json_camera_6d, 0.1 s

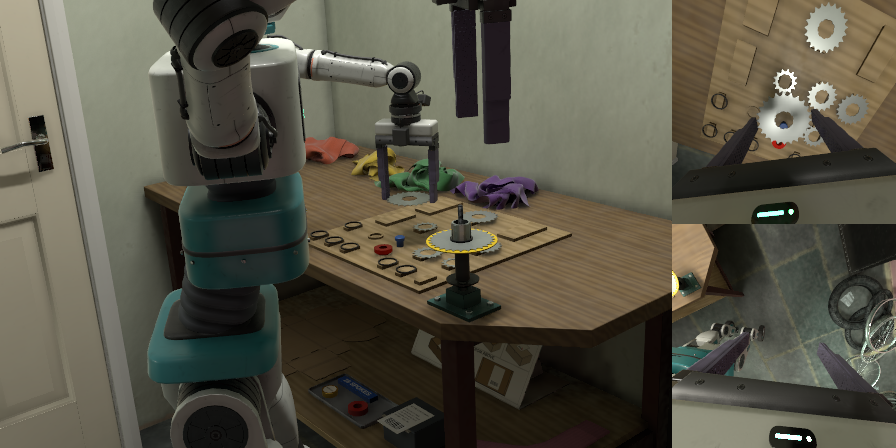R 155 -114 895, 8 95 32, 6 31 -95, 128. L 162 -64 1841, 7 94 33, 91 8 -42, 100. Base. Camera 650, -8 -94 -32
{"right": {"position": [0.155, -0.114, 0.895], "rotation": [0.995, -0.096, 0.036, 0.064, 0.311, -0.948], "gripper": 0.128}, "left": {"position": [0.162, -0.064, 1.841], "rotation": [0.417, -0.327, 0.848, 0.906, 0.075, -0.416], "gripper": 0.100}, "base": [0.000, 0.000, 0.000]}

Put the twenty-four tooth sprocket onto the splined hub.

{"right": {"position": [0.155, -0.114, 0.895], "rotation": [0.995, -0.096, 0.036, 0.064, 0.312, -0.948], "gripper": 0.128}, "left": {"position": [0.170, -0.066, 1.788], "rotation": [0.418, -0.321, 0.850, 0.905, 0.072, -0.418], "gripper": 0.090}, "base": [0.000, 0.000, 0.000]}
